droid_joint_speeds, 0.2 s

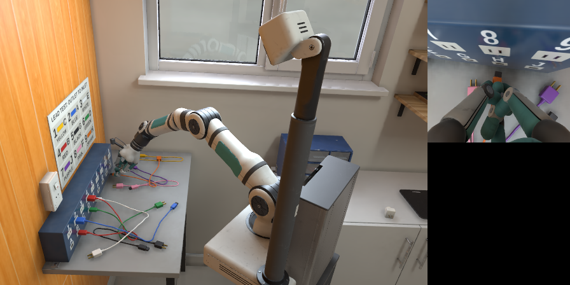R joints 9 60 61 46 50 63, 835 13 44, 36 50 -79, -6 -83 -56, 11, tips 0 24 109, -23 9 82, 5 8 141, 4 -8 129, -15 -9 147. Torso joints 672. Base. Camera -285 824 944, 51 -71 -48, -80 -60 5

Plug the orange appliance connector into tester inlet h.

[-0.01, 0.07, -0.16, -0.12, 0.11, 0.13, 0.87, 0.000, 0.000, 0.000, 0.000, 0.000, 0.000, 0.000, 0.000, 0.000, 0.000, 0.000, 0.000, 0.000, 0.000, 0.000, 0.000, 0.000, 0.000, 0.00]
